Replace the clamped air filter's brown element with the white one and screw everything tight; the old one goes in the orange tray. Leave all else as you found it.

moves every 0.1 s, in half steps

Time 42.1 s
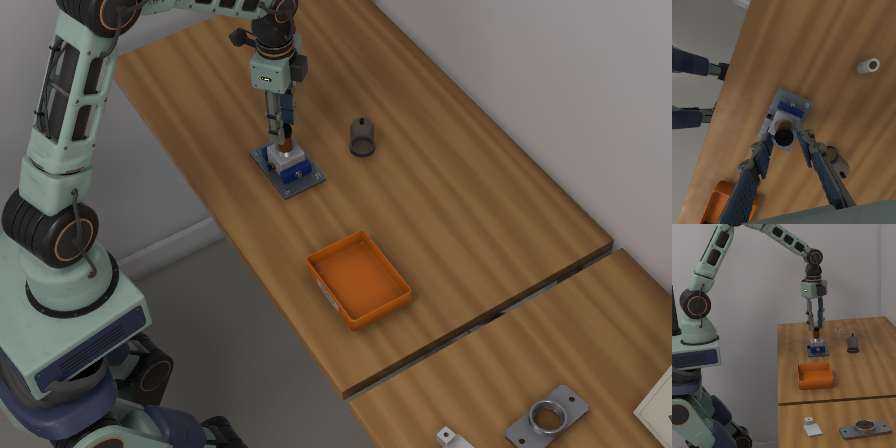C551 R465845590500600500533500594042e412728538

R500500500499610498500
R498500501500608500500
R500500500500608500500
R500500500499608498500
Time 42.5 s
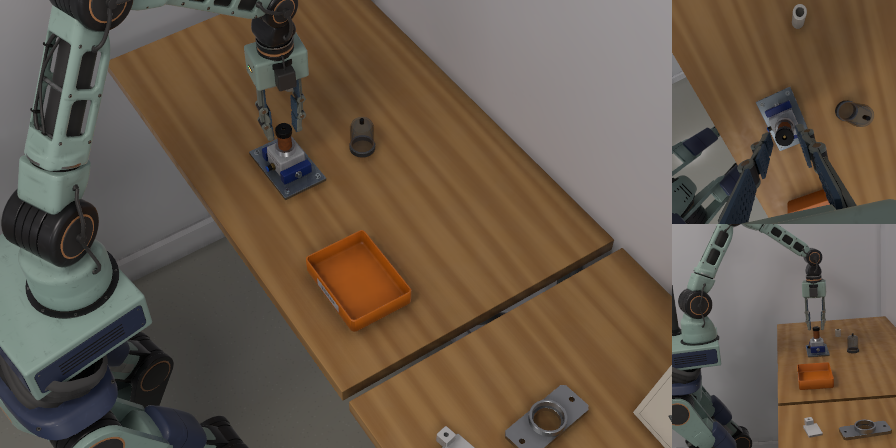C551 R465845590500600500596500529042e409729541

R500500500499608498500
R500502500500608500500
R500502500500606500500
R500500500500592500500e491502511
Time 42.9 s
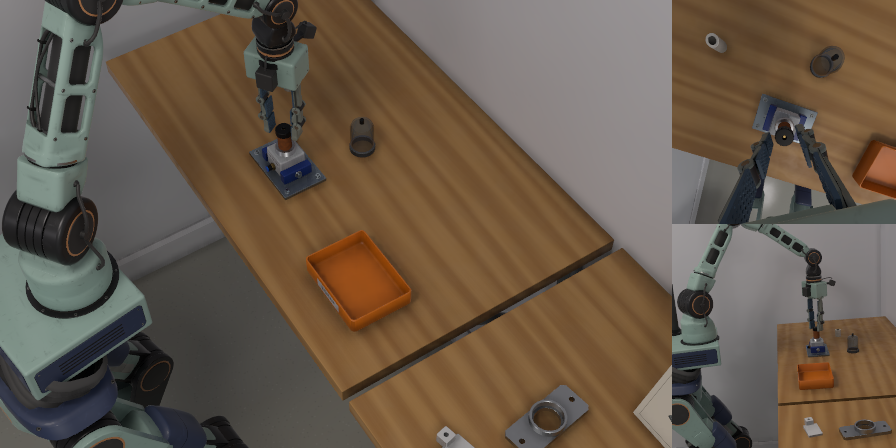C551 R465845590500600500587500451042e405729545

R500498500500572500500
R500500500500540500500
hold
hold
R500500500500500500460
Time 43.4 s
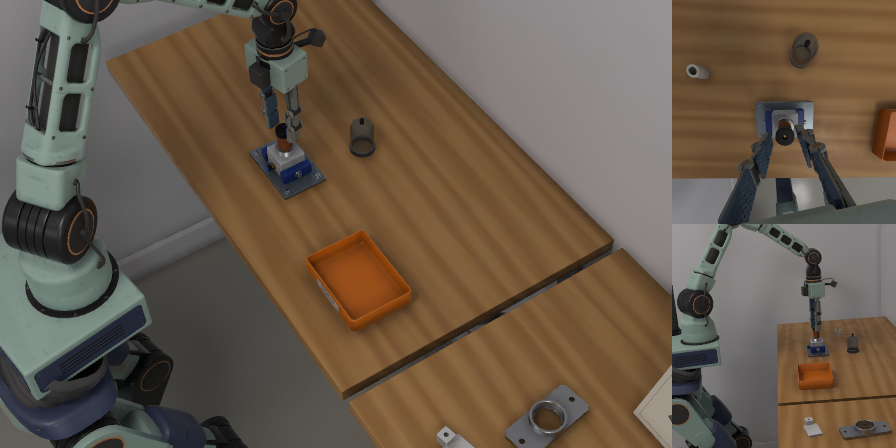C551 R465845590500600500572500431042e404730546

R500500500500500500460
R500500500500500500460
hold
hold
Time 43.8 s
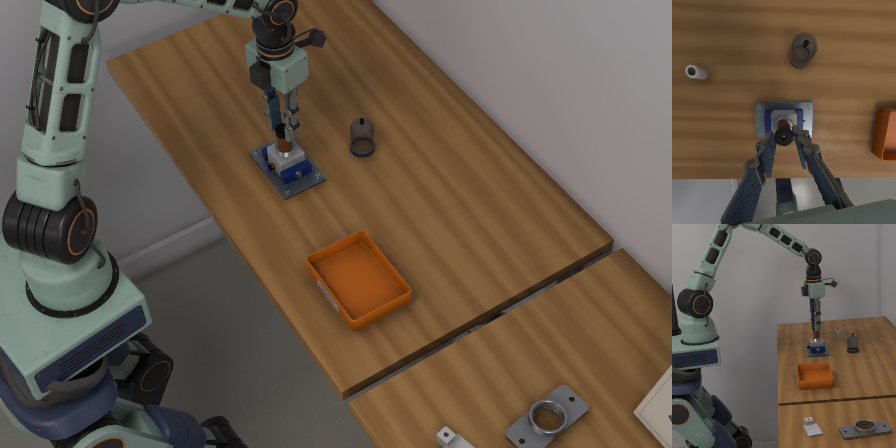C551 R465845590500600500572500430030e404730546

hold
R498500501500494500500
R498500501500470500500
R498500501500442500500
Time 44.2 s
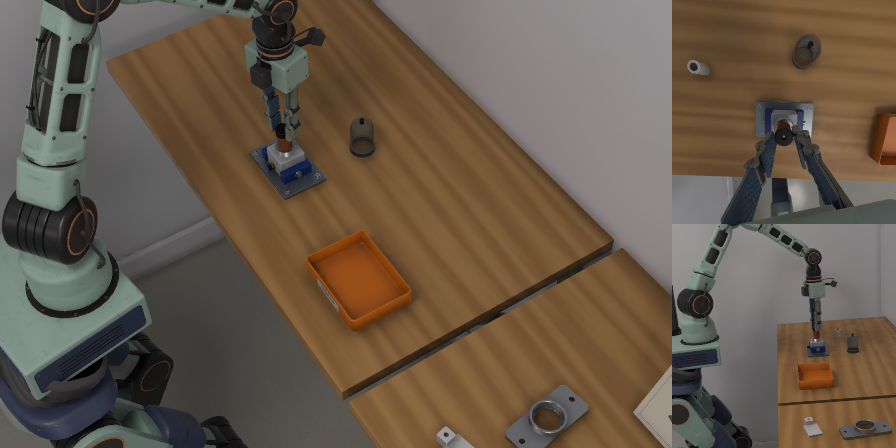C551 R465845590500600500578500438030e404730546

R498500501500418500500
R498500501500398500500
R498500501500390500500
R498500501500390500500
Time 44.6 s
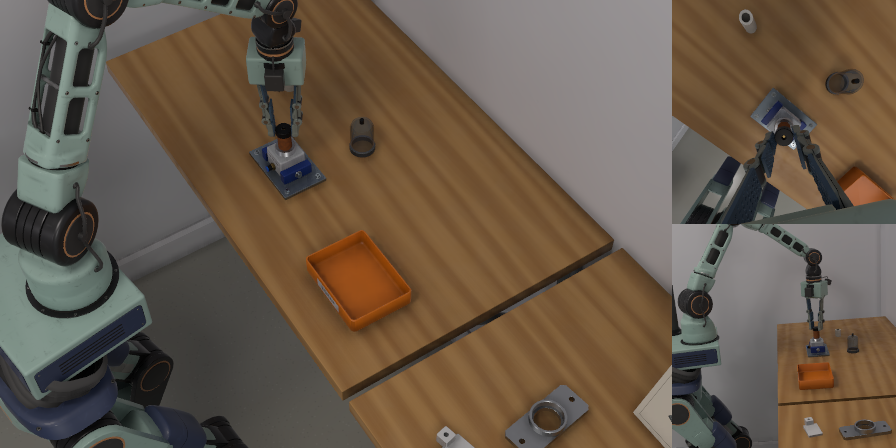C551 R465845590500600500600500504030e407729542

R498500501501390502500
R498500501501390502500
R498500501501392502500
R498500501501392502500
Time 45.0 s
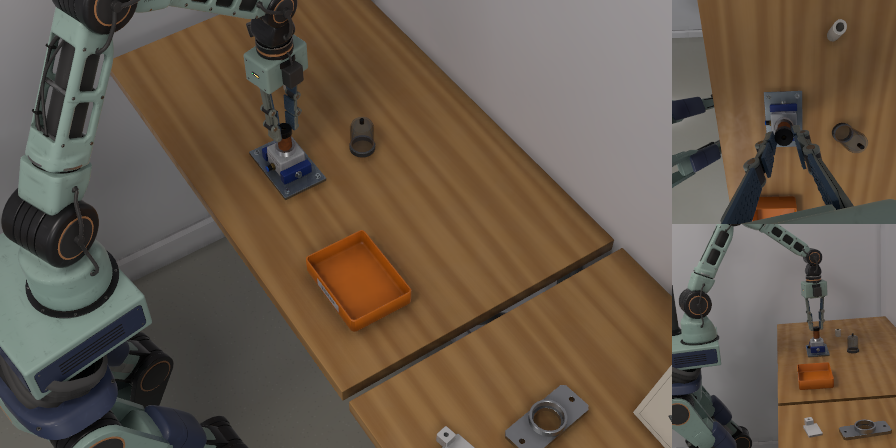C551 R465845590501600500564500577030e411728539

R498500501499390503500
R498500501499390503500
R498500501499392503500
R498500501499392503500
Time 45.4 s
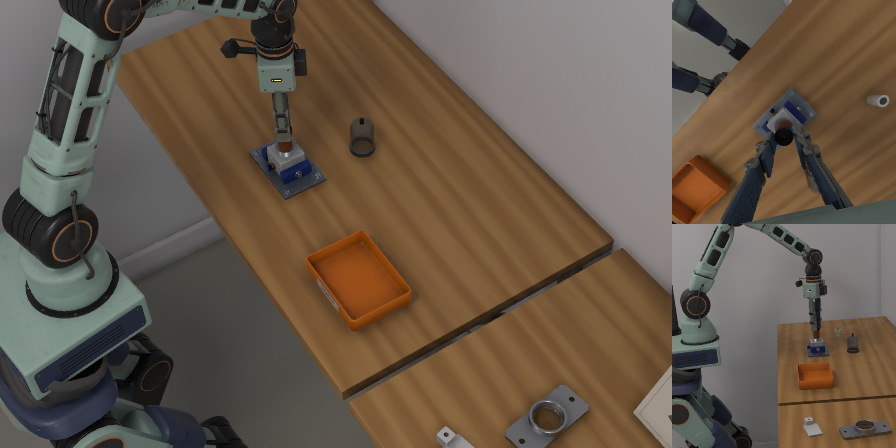C551 R465845590500600500487500599030e414728536

R498500501500390500500
R498500501500390500500
R498500501499390503500
R498500501499390503500
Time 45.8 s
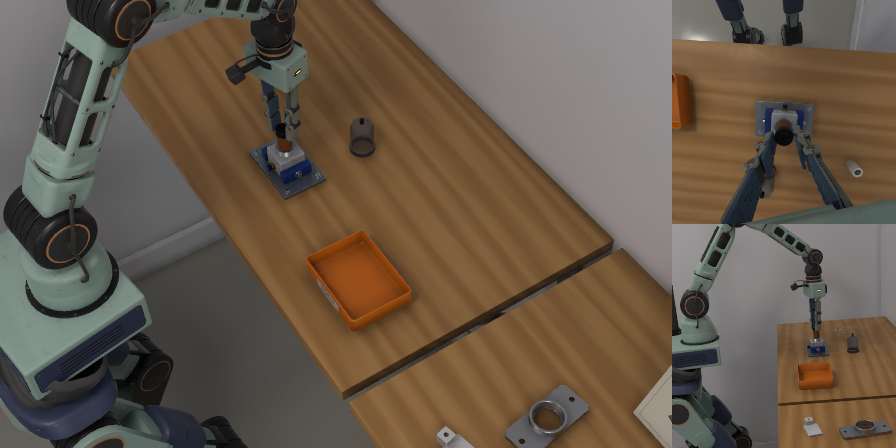C551 R465845590500600500417500556030e418728533

R498500501501392502500
R498500501501390502500
R498500501501390502500
R498500501501390502500
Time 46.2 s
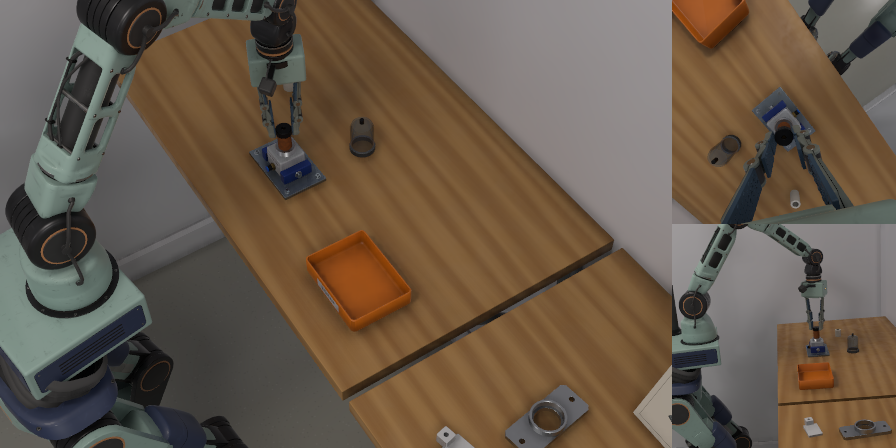C551 R465845590501600500403501477030e421729529

R498500501499390503500e526508478
R498500501499392503500
R498500501499390503500
R498500501499390503500
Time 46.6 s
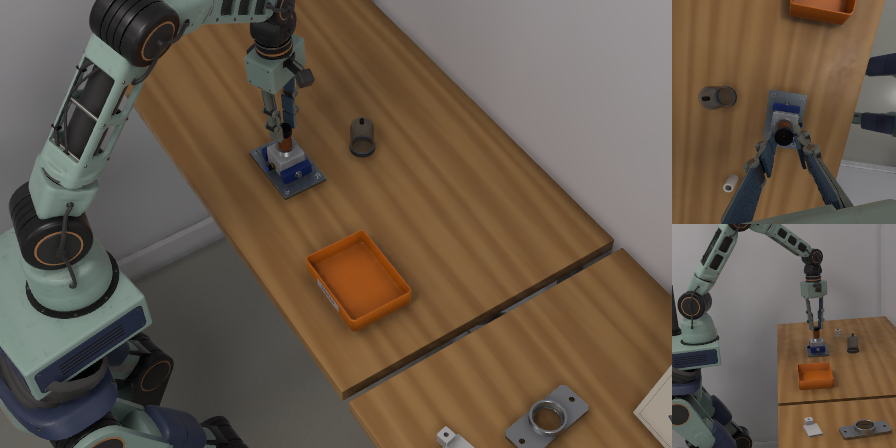C551 R465845590501600500452501412030e426730525

R498500501499392503500
R498500501499392503500
R498500501499390503500
R498500501498394501500
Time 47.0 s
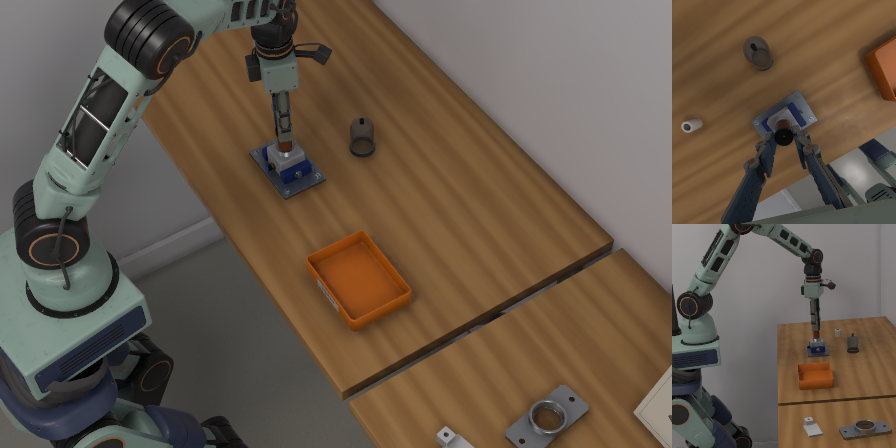C551 R465845590501600501523500403030e431732521

R498500501498408501500
R498500501498428501500
R498500501498460501500
hold
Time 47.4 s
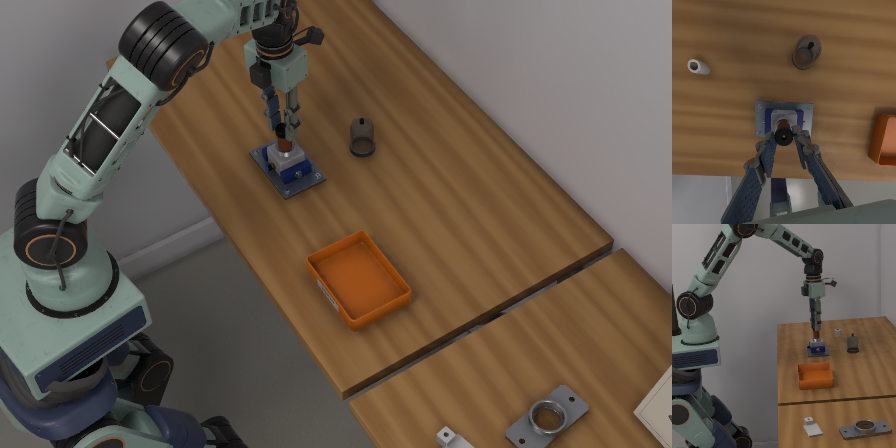C551 R465845590500600500576500435030e435734518

hold
R498500501500500500512
hold
R500500500500502500500
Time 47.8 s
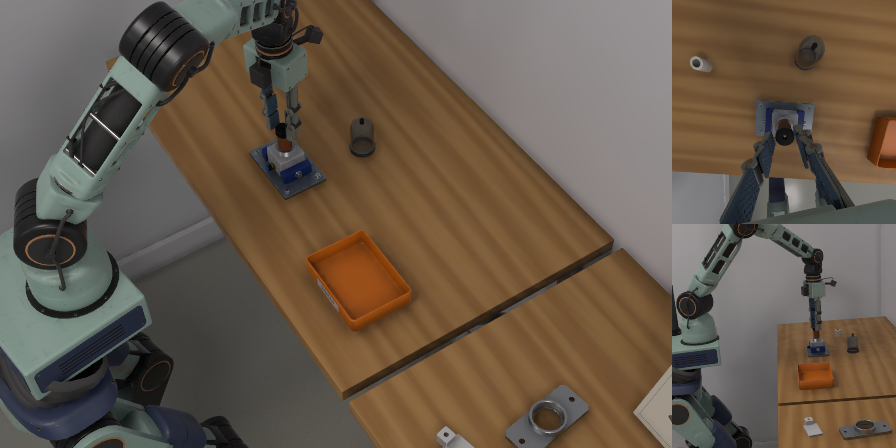C551 R465845590500600500577500436040e435734518

hold
R502500499500506500500
R500500500500530500500
R500500500500558500500
